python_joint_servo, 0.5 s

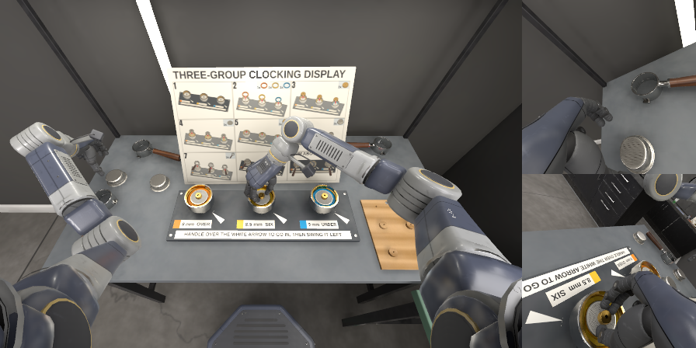R joints 18 64 -81 62 98 -77 -80, 473 -2 65, 0 -1 -100, -46 89 -1, 21, tips 15 28 124, 24 65 125, 7 65 125, -10 40 66, -21 39 60. L joints 31 47 14 58 5 -70 -24, 583 535 91, 0 0 -100, -94 -34 0, 75, tips 15 -2 124, 24 -92 125, 6 -92 125, -10 -40 66, -21 -40 59. Torso joints 663. Base. Head 0 53. Camera 109 1 658, 60 0 -80, 0 -100 0
right.servo_j([0.319, 1.109, -1.411, 1.090, 1.716, -1.343, -1.398])
right.gripper.move(0.021)
right.move_thumb(0.015, 0.028, 0.124)
right.move_index(0.024, 0.065, 0.125)
right.move_middle(0.007, 0.065, 0.125)
right.move_ring(-0.010, 0.040, 0.066)
right.move_little(-0.021, 0.039, 0.060)
left.servo_j([0.541, 0.826, 0.239, 1.007, 0.079, -1.217, -0.417])
left.gripper.move(0.075)
left.move_thumb(0.015, -0.002, 0.124)
left.move_index(0.024, -0.092, 0.125)
left.move_middle(0.006, -0.092, 0.125)
left.move_ring(-0.010, -0.040, 0.066)
left.move_little(-0.021, -0.040, 0.059)
torso.move(0.663)
base.move(0.000, 0.000, 0.000)
head.move(0.000, 0.925)

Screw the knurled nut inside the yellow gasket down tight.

right.servo_j([0.185, 1.155, -1.386, 0.909, 1.769, -1.521, -1.702])
right.gripper.move(0.012)
right.move_thumb(0.015, 0.029, 0.124)
right.move_index(0.024, 0.058, 0.125)
right.move_middle(0.007, 0.056, 0.125)
right.move_little(-0.021, 0.039, 0.059)
left.move_little(-0.021, -0.040, 0.060)
